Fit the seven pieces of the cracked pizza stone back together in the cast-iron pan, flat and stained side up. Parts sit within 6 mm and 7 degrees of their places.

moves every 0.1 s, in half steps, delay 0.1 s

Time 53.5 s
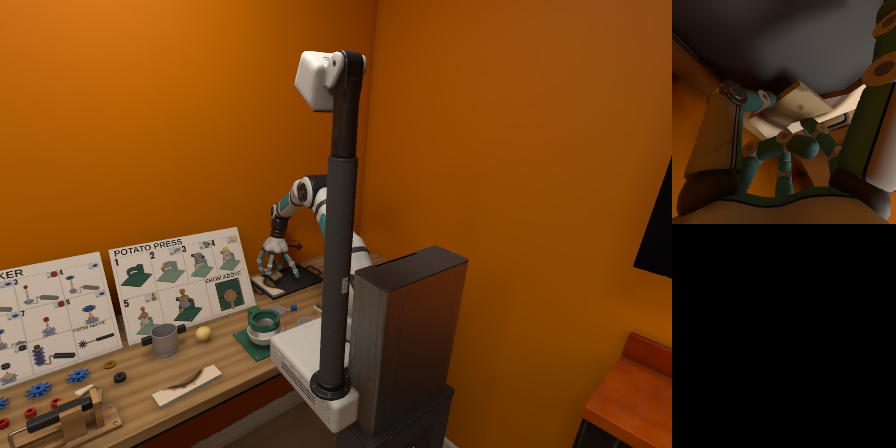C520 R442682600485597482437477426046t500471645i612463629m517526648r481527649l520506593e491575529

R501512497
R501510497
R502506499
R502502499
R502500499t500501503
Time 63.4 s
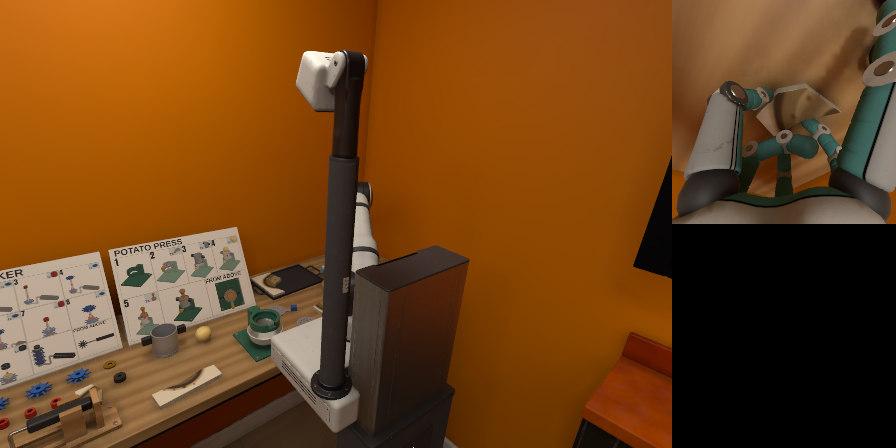C520 R515688631500600500456500590050t500467647i612463629m518527648r480528648l520507593e520580539

Rt500507495m497490497
hold
R499496498
R499494498
R499490498t500502502m500498500
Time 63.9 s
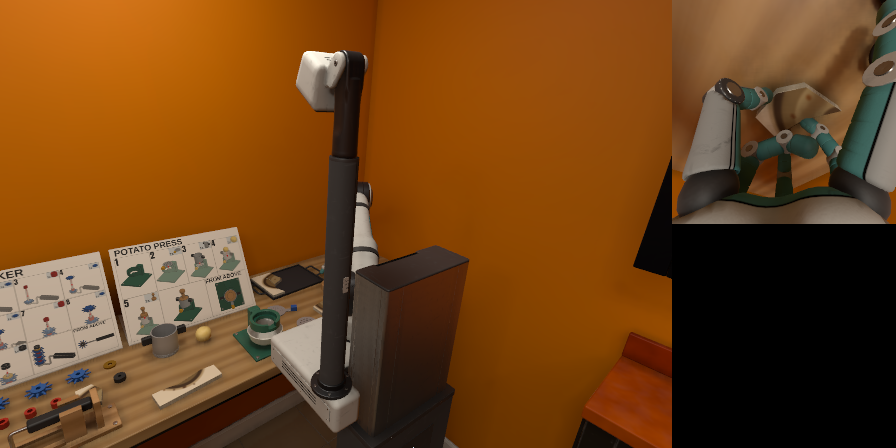C520 R515688631500600500456500590049t500466646i612463629m517524647r481527648l520507593e520580539

R501480497t500503502m499497499
R501472497t500506502
R500464496500502500500t500509500m499495498
R498454494t500511498m499495498
R492430486503506501500t500511495m499495498
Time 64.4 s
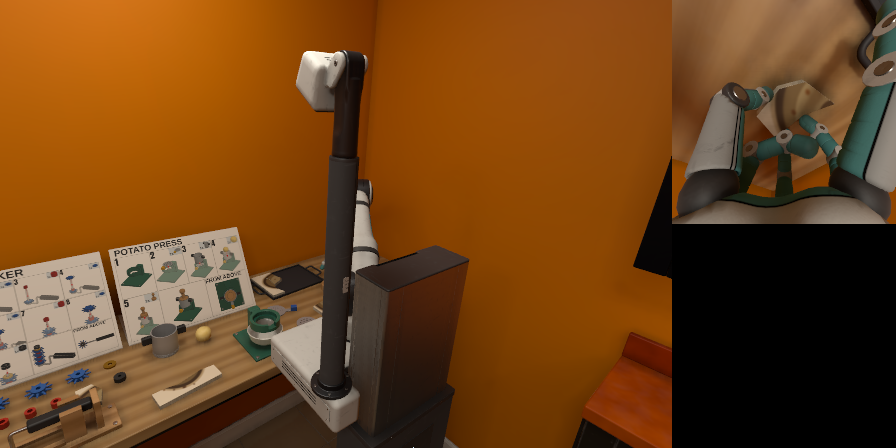C520 R515680631500600500457500590047t500467649i612463629m517524647r482527647l520507593e520577537

R485408474507510501500
R476404458516516502500
R466418447526522504500
R459436439534526507500
R454452437540528513500
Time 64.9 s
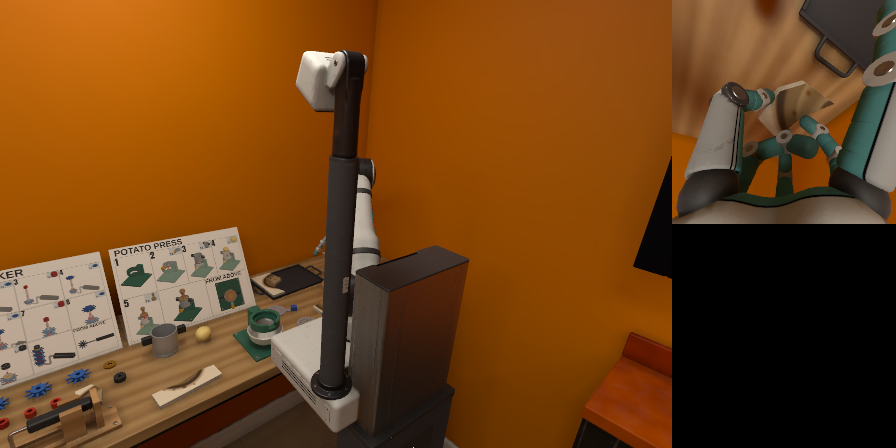C520 R506658619497597523475477594047t500469647i612463629m517525647r482528648l520507593e518554517

R448468435543530519500
R444480435541534524500
R430494434528538529500
R416506431512542534500
R412518436493542535500
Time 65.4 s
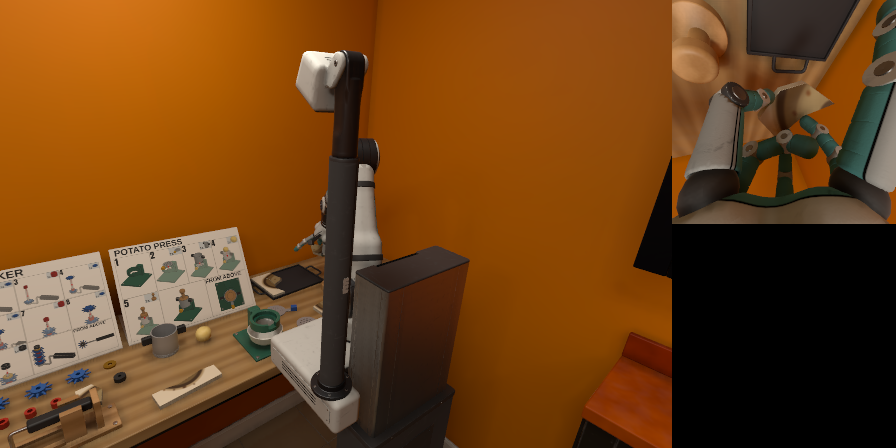C520 R490656604489587548512453587047t500469647i612463629m517525647r482528648l520507593e516540494

R414526441480542535500
R425532452466538528500
R438532461456532519500
R445532469448528511500
R449534472446526506500
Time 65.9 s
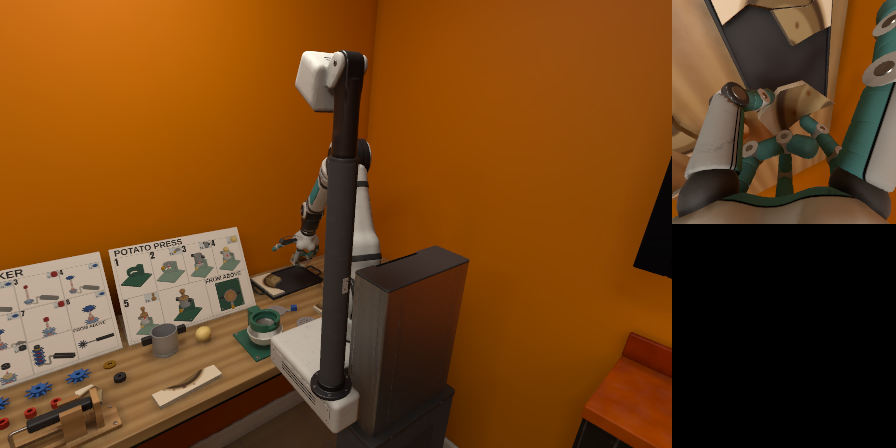C520 R470664591484596525548486586047t500469647i612463629m517525647r482528648l520507593e510543499

R453538472450524500500
R454542470455522496500
R461544471463518496500
R470546476475514498500
R483538486488510498500
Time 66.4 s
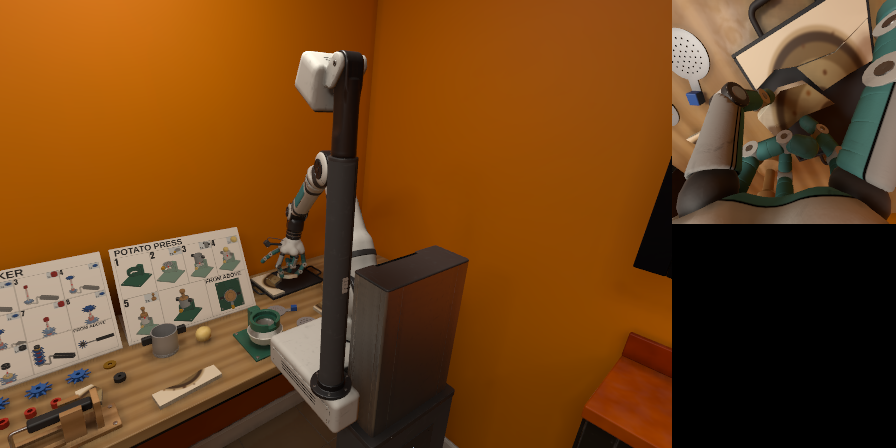C520 R459676583488599491564514575047t500469647i612463629m517525647r482529648l520507593e501554513

R492526492496506500500
R498512496
hold
hold
hold
hold
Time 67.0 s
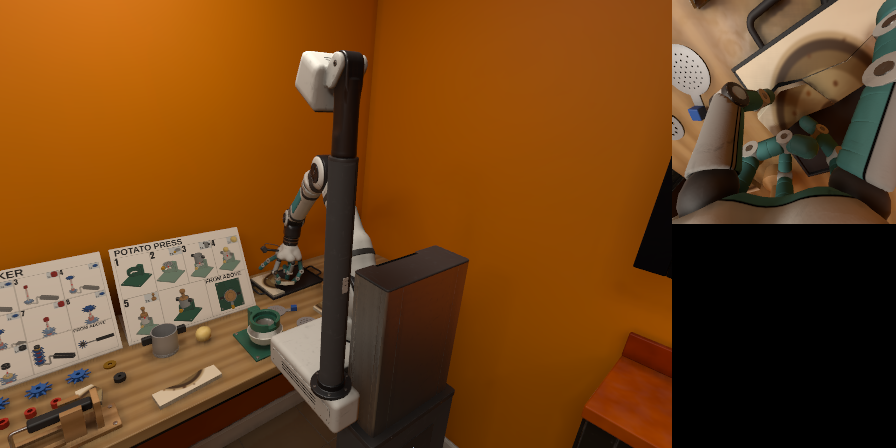C520 R458680582488599489566516573047t500469647i612463629m516525647r482529648l520507593e499556515

hold
R503498501
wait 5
R503504497506500504500
R506508493515502509500
R508508492518504512500
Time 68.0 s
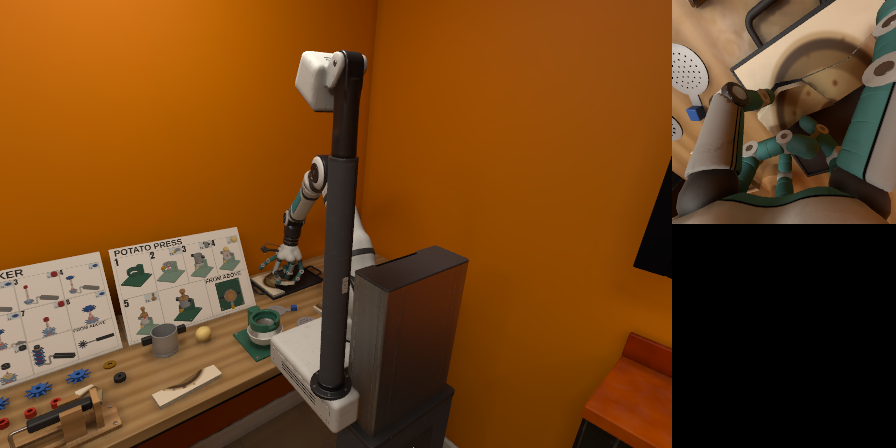C520 R458681582486599492566515574047t500469647i612463629m516525647r482529648l520507593e500555513

R505508491518502512500
R504510494517502510500
R504510494517502510500
R505508496515502509500
R505504496509502507500
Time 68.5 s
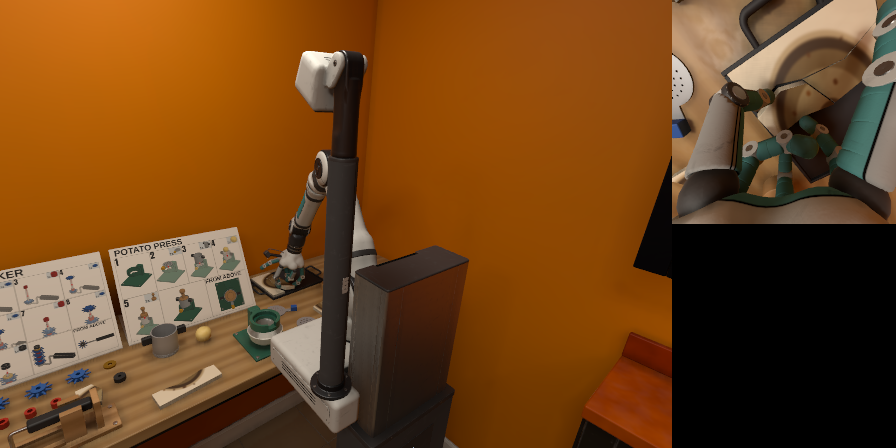C520 R459684580477597508566510574047t500469647i612463629m516525647r482529648l520507593e503551509

R503502497506500504500
R503502497505500502500
Rt500497499m501497500
Rt500496498m501495499
Rt500495498m501493499
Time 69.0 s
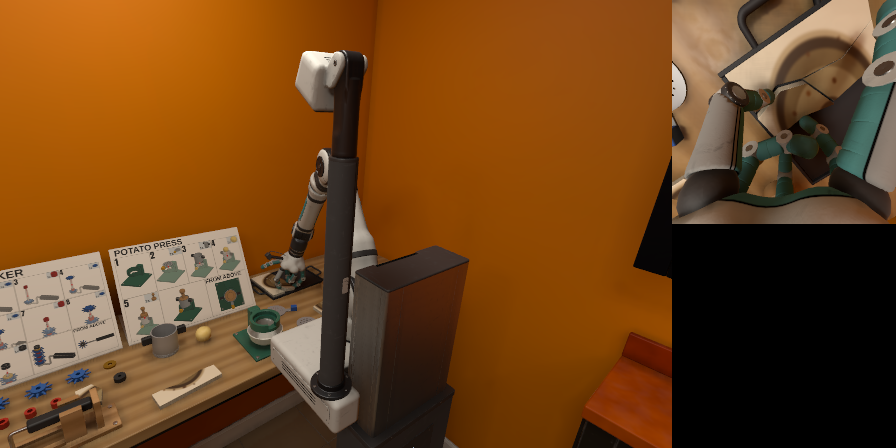C520 R459685580474596513567508574048t500468647i612463629m516525647r482528648l520507593e503550508

Rm501493499
Rt500492499m505502499r497505500
Rt500491500m503503499r498504499
Rt500495500m502504499
Rt500501501m501506500r497504500
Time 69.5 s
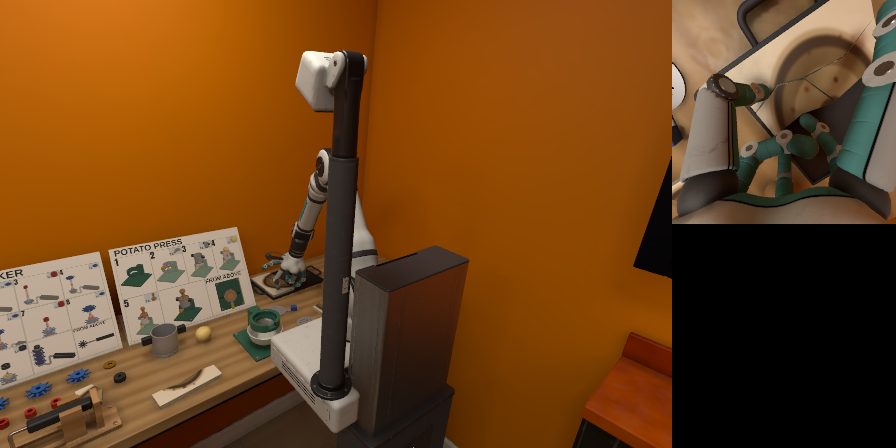C520 R459685580474596513567508574057t500456645i612463629m520524646r481529646l520507593e503550508

Rm502507501r495505501
Rt500502501m503506501
Rt500501501m504506501r497502500
Rt500501501
Rr498501499
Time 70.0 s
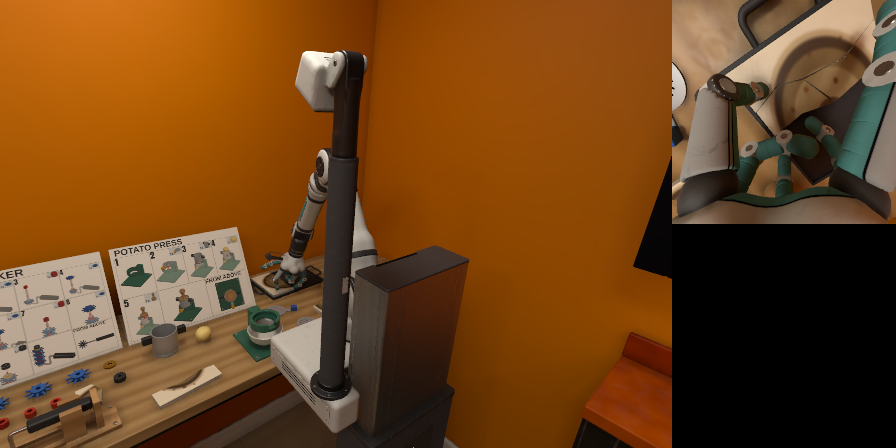C520 R459685580474596513567508574064t500459646i612463629m523531647r477533647l520507593e503550508

Rt500501501
Rr499500500
Rt500502500r500500501
Rt500502499
Rt500502498r501500500
R502496499t500501498
R502490499t500500498
R502482499t500499500
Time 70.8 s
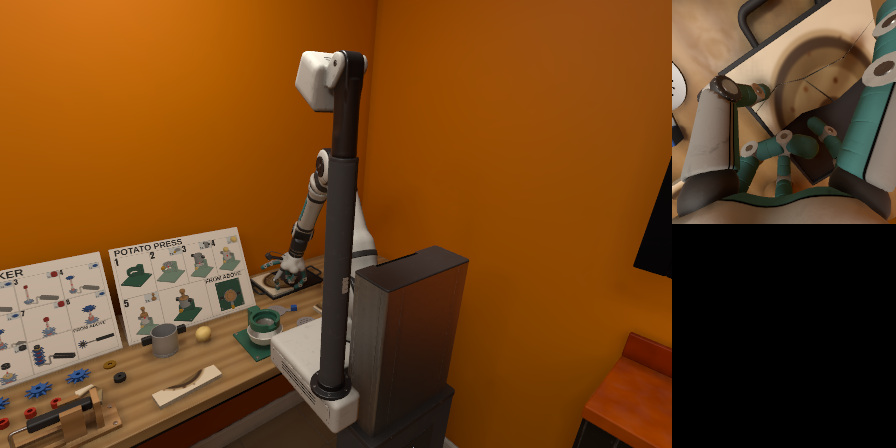C520 R459684580474596513567508574064t500461645i612463629m524533647r476533647l520507593e503550508

R503474497t500499501
R504468494500504500500t500499502
R508464488498512501500t500499501
R524458466501528502500
R540452441503546503500
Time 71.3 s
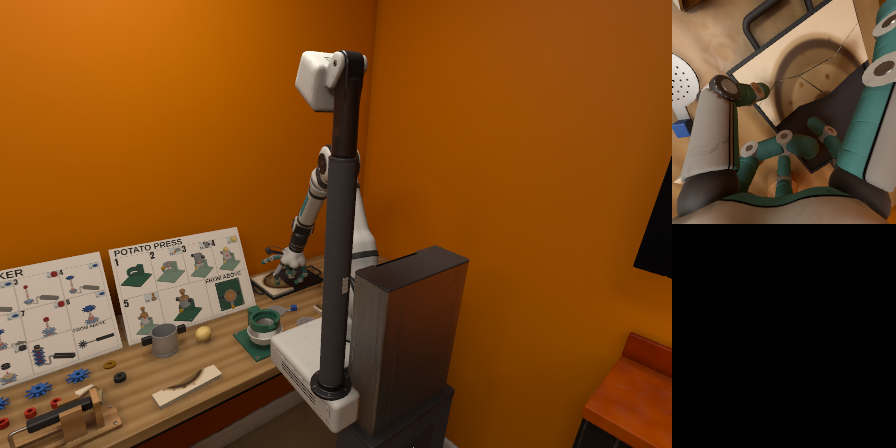C520 R461676577475596515574508567065t500459647i612463629m524533647r476533647l520507593e507545500

R555456426508556508500
R565468422511560511500
R571478426510556509500
R569484433508552508500
R572486439496552506500
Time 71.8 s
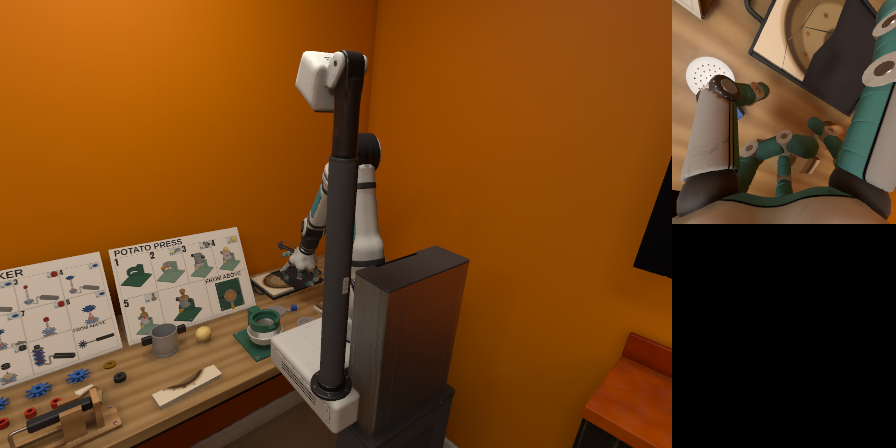C520 R478667558480592535597512523066t500459647i612463629m524533647r476533647l520507593e518535474

R573488442484552503500
R574492449474552500500
R573494458470554500500
R572498469470556500500
R567502480474558500500
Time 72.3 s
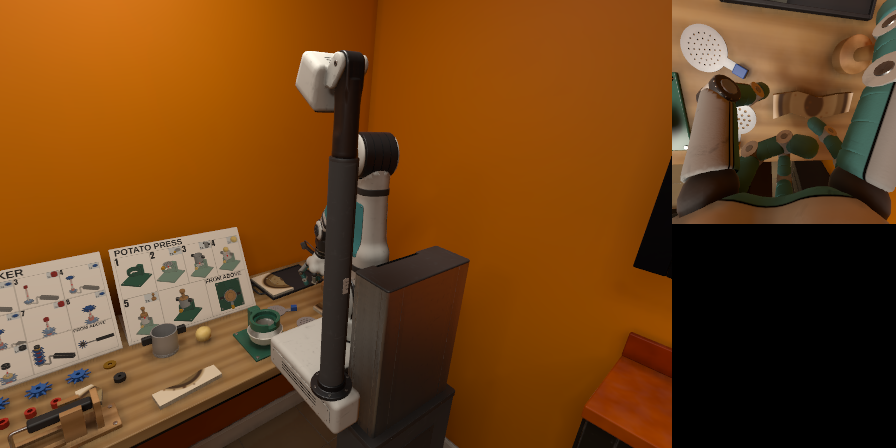C520 R496666546492597524596514477066t500459647i612463629m524533647r476533647l520507593e523534462

R558508497477560501500
R546514517479562502500
R529524538480560500500
R513532551481554497500
R502540549484542498500
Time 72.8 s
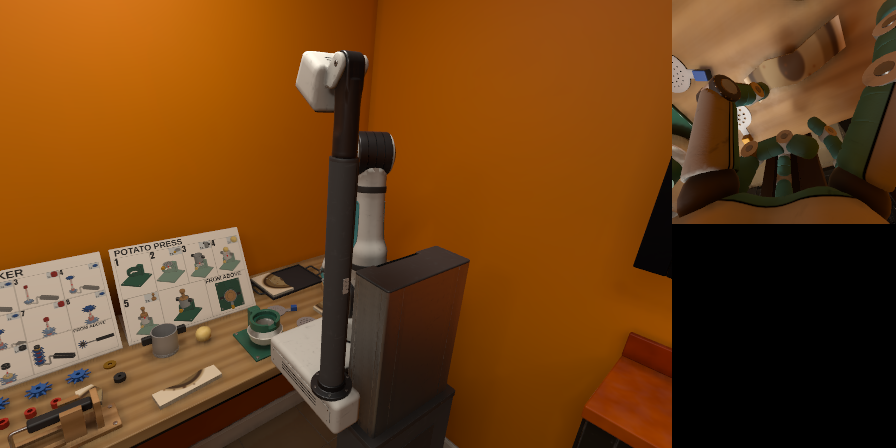C520 R508670549499600507569506428066t500459647i612463629m524533647r476533647l520507593e521535478

R498544540491528499500
R497536523496514500500
R499524509
R500512500
hold
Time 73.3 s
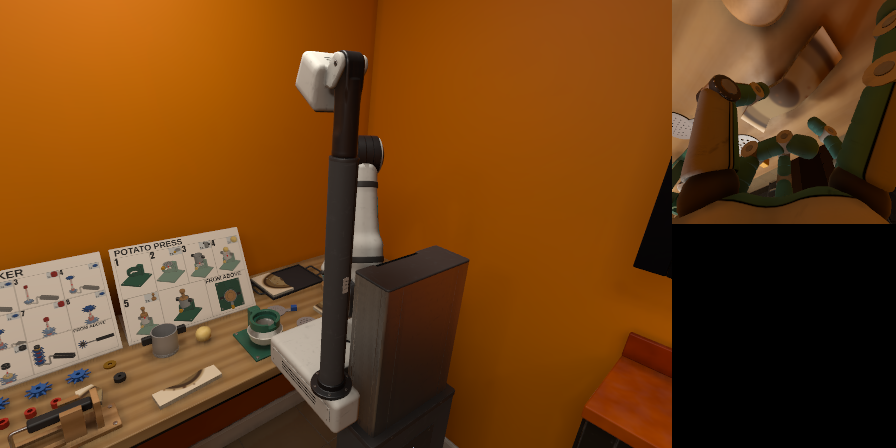C520 R507679556500600499555500417066t500459647i612463629m524533647r476533647l520507593e518539491

hold
R502498499
R502498499500502500500
hold
hold
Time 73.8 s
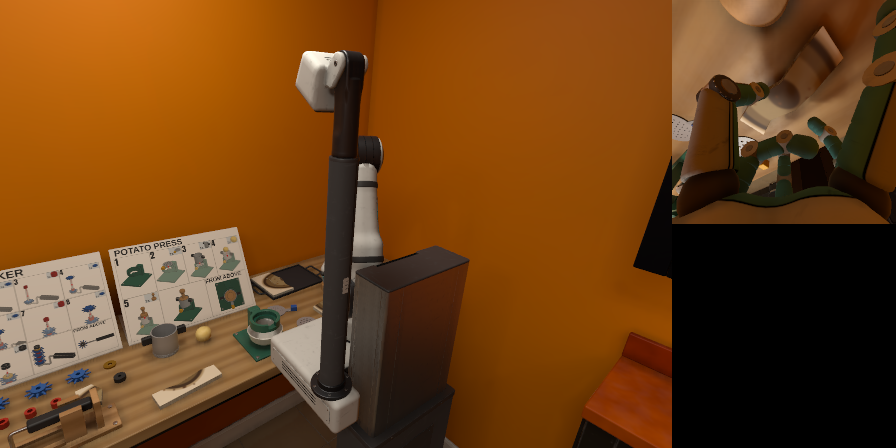C520 R507679556500600500555500416066t500459647i612463629m524533647r476533647l520507593e519539491

hold
R500506500
R500514500
R500524500
R500528500
R500528500
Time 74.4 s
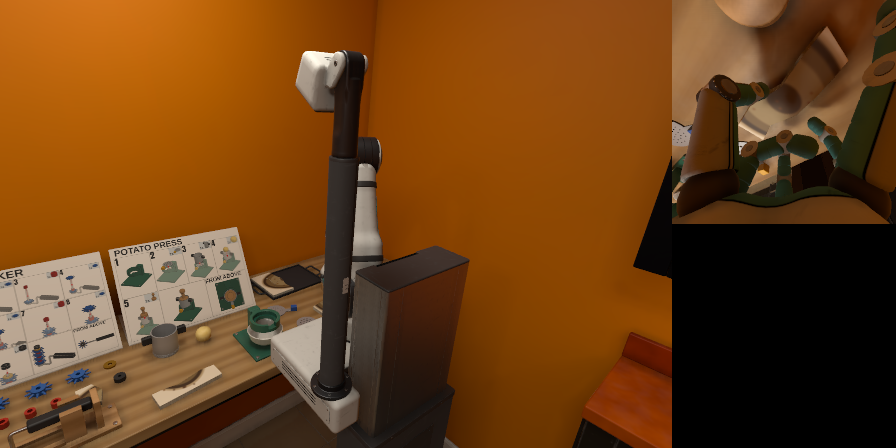C520 R507684556500600500555500416066t500459647i612463629m524533647r476533647l520507593e518541495

R502522499
R502514499
R502506499
R502502499
hold
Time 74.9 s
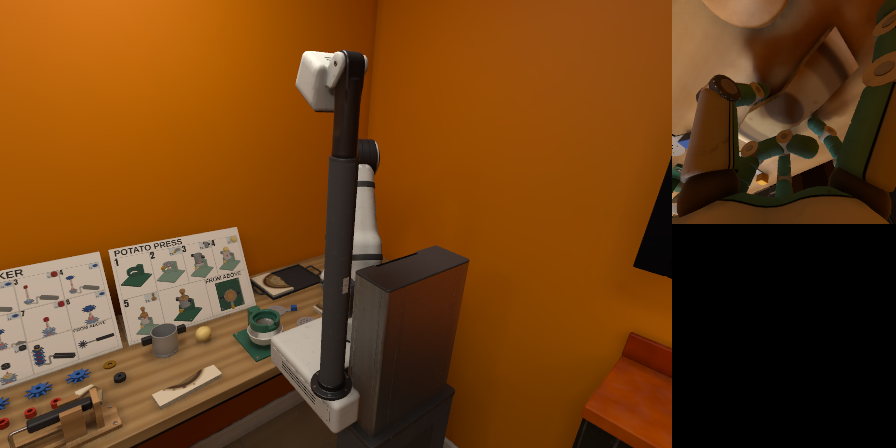C520 R507688557500600500555500416066t500459647i612463629m524533647r476533647l520507593e517542499

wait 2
Rt500509500m497496501r502496501
hold
Rt500509500
Rm496495500r503496501
Rt500505500m496494499r504495500
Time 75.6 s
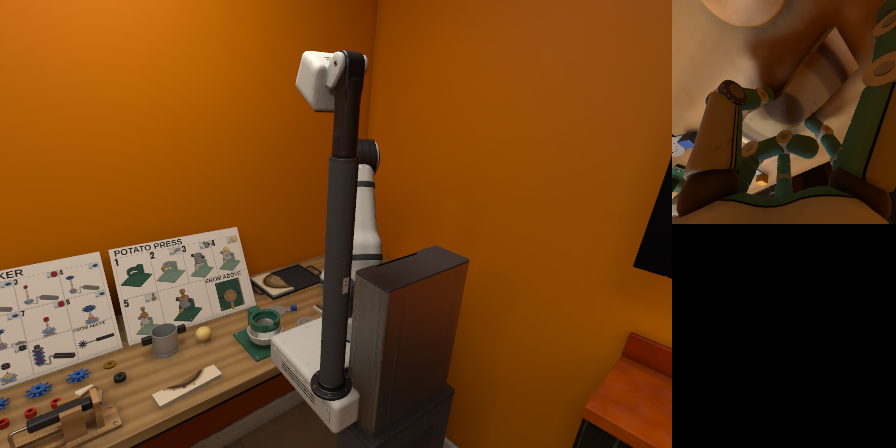C520 R507688557500600500555500416054t500468647i612463629m521529648r478529648l520507593e517542499

Rt500506499m496494499r504495500
Rt500507499m495493498r505494499
Rt500507498r505494498
Rt500508497r504494498
Rt500508496
Rt500508495r503494498
Rt500508494
hold
R499496498
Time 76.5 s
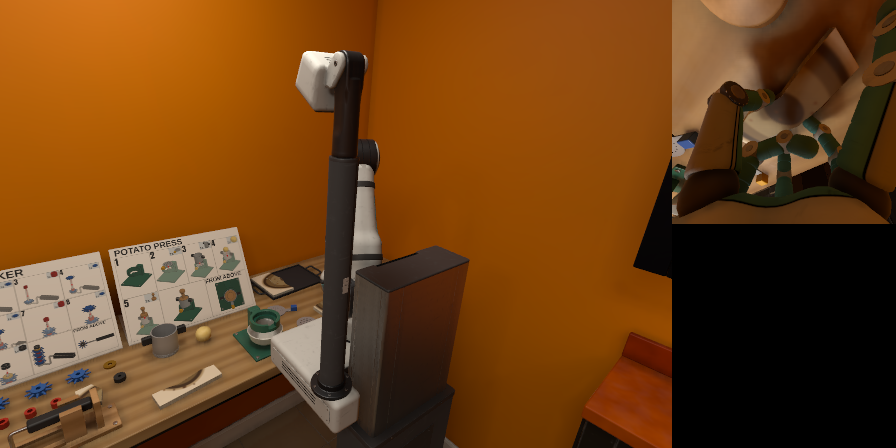C520 R507688557500600500555500416049t500469646i612463629m520527648r481527648l520507593e517542499

R499492498
R502482499
R502472499
R502464499
R499454498
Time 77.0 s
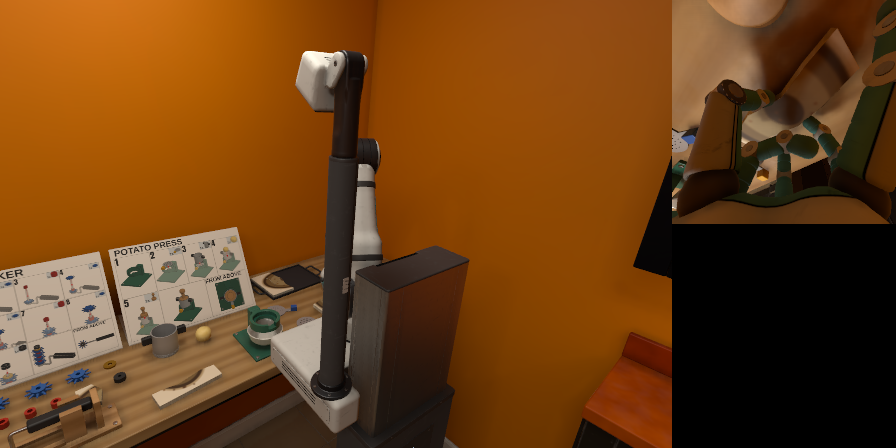C520 R507684557500600500555500416049t500469645i612463629m520527648r481527648l520507593e518540494

R496428500503498501500
R489406500504492500500
R468402503512478502500
R449414507521466504500
R441442510533460506500
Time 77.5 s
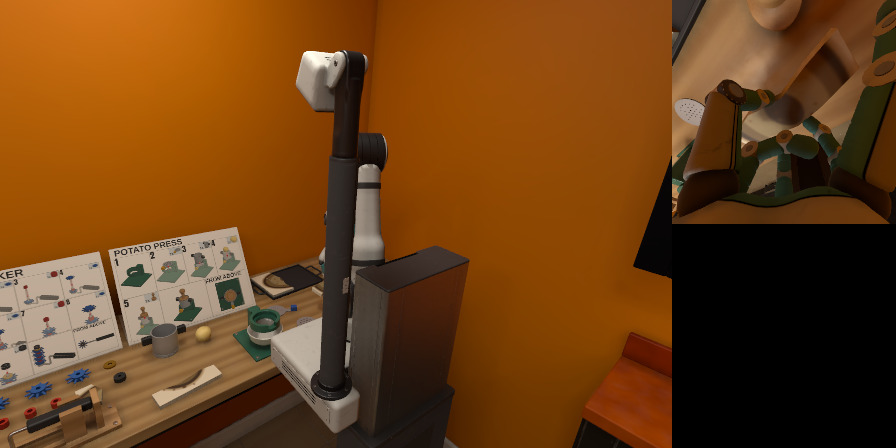C520 R502663557499600506564506423049t500469645i612463629m519528648r481527648l520507593e520535475

R444468511540460507500
R445486513542458506500
R444496517543454503500
R440508528536448498500
R435516541528442490500
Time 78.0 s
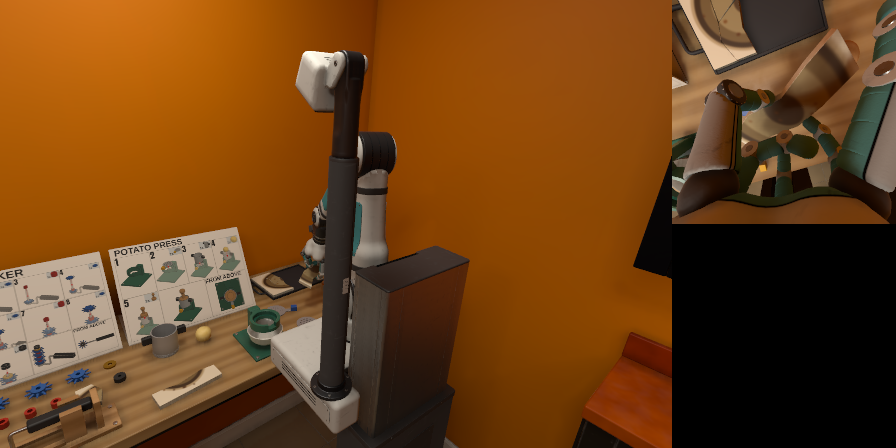C520 R486657562486591538587530461049t500469645i612463629m519528648r480527649l520507593e522534467

R431528558519436483500
R435536567508436479500
R447538570491442480500
R460536569474450481500
R470534567464454483500
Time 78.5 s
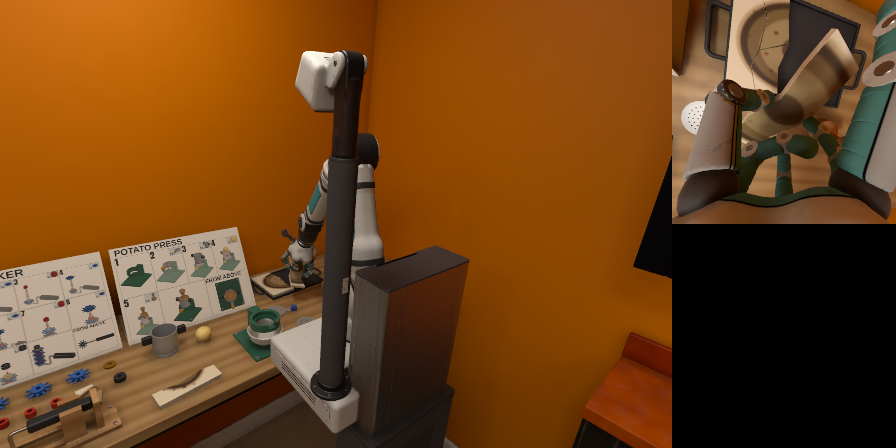C520 R469666577480592533598516515049t500469645i612463629m519528648r480527649l520507593e511540491

R475532563463458485500
R478532561465460489500
R482532560470464491500
R486532554477470497500
R489530546485476500500
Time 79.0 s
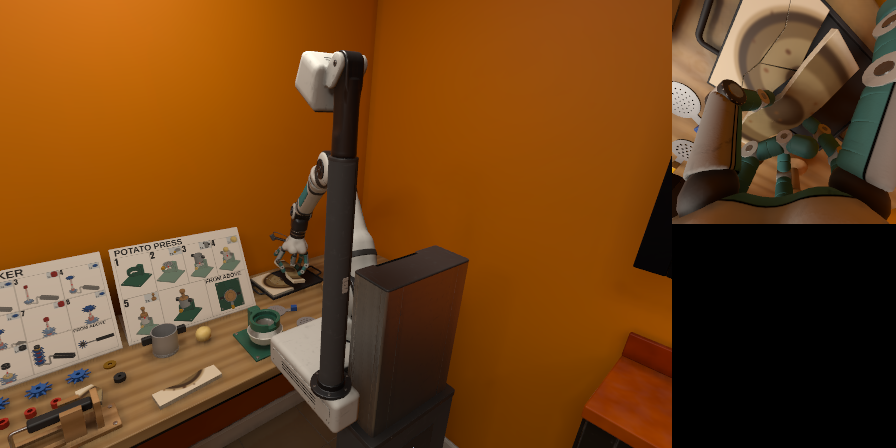C520 R462675593487599496588514545049t500469645i612463629m519528648r480527649l520507593e501558518

R493522529492484501500
R496514515496492502500
R500506504
hold
R502496499503500501500
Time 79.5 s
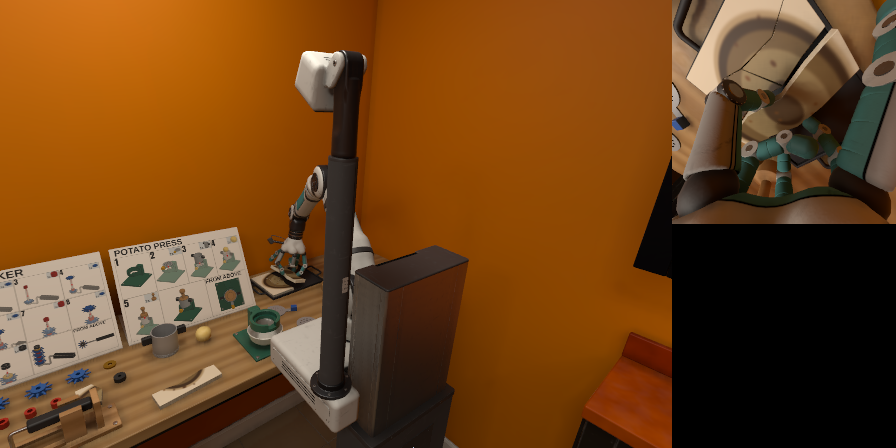C520 R460680599487598488583517553049t500469645i612463629m519528648r480527649l520507593e500565525

hold
R502496499500500500500
hold
hold
hold
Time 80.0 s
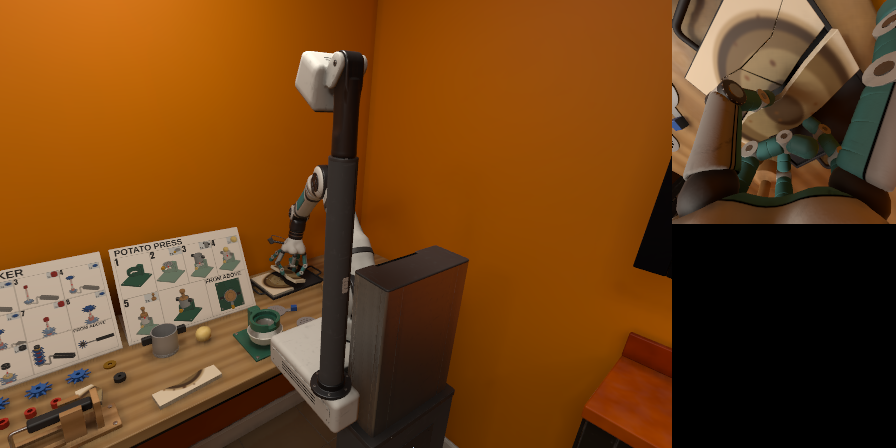C520 R461680599487598489583517553049t500469645i612463629m519528648r480527649l520507593e500565525

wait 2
R499502498503500497500
R497508497506498493500
R497512497
R499514498503500497500
R502512499
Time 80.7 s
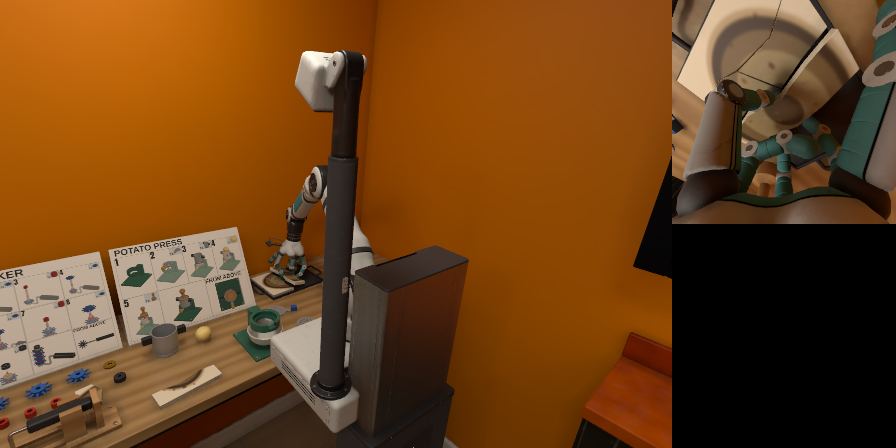C520 R460683599491599491583513554049t500469645i612463629m519528648r480527649l520507593e498566525

R502510499500500500500
R502506499
R502502499
hold
hold
Rt500487502m505507502r495507502
